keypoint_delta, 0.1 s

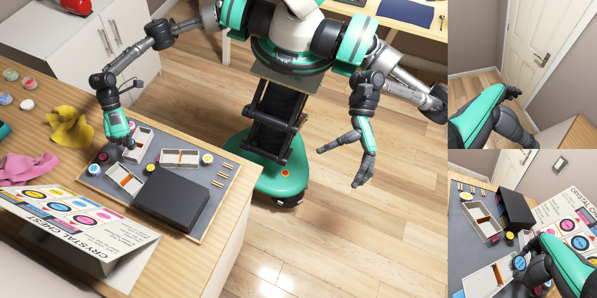R -322 879 575, 0 100 0, 31 0 -95, 18, tips 15 23 125, 15 68 125, 6 44 64, -10 41 57, -22 41 52. L 288 682 371, -63 65 -42, -66 -17 73, 96, tips 15 12 123, 21 -106 124, 4 -106 125, -13 -107 122, -28 -104 102. Base. Camera 976, 0 85 53, 100 0 0

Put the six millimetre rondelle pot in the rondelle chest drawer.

R500506500506501487497501514t500508499i501493499m500501499r499502499l500500500 L500500500
